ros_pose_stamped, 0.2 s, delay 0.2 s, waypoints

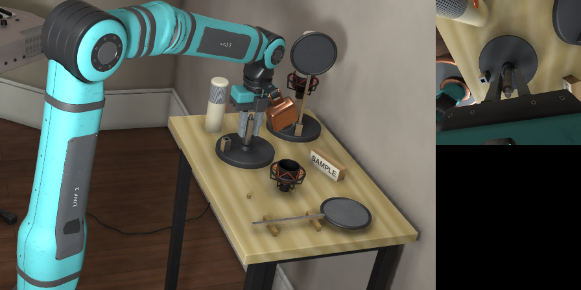R 545 359 64, 0 0 -100, 98 20 0, 27. Camera 50 -1130 944, 23 83 -51, 97 -20 12
pose: {position: {x: 0.5455, y: 0.3587, z: 0.0644}, orientation: {x: -0.633, y: -0.774, z: 0.002, w: 0.001}}
gripper: {position: 0.0269}

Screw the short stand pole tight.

pose: {position: {x: 0.5457, y: 0.3583, z: 0.0649}, orientation: {x: -0.169, y: -0.986, z: 0.002, w: 0.001}}
